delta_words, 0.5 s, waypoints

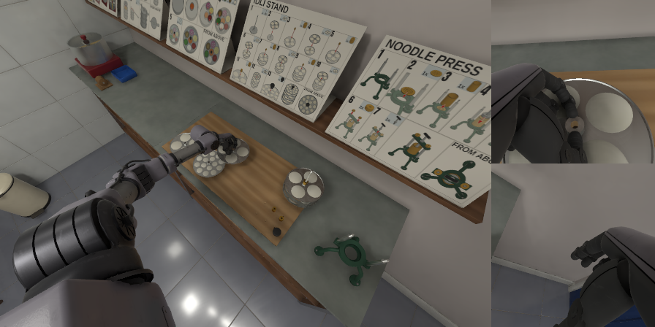R 479 566 -135, 7 99 -11, 89 -1 46, 96, tips 15 -12 123, 26 105 124, 5 106 125, -16 106 122, -40 102 103. L -62 780 590, 40 89 -22, -34 -8 -94, 8, tips 15 -29 108, 22 -59 110, 5 -45 62, -12 -43 55, -28 -40 51. Base. Head 56 57. Camera 850, 0 84 55, 100 0 0

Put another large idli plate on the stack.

R left 2 down 1 away 2 tipaway 0t500500500 L left 2 up 2 away 3 tipaway 0 close 8t502492497i500507496m500500500r500500500l500500500 B500408500
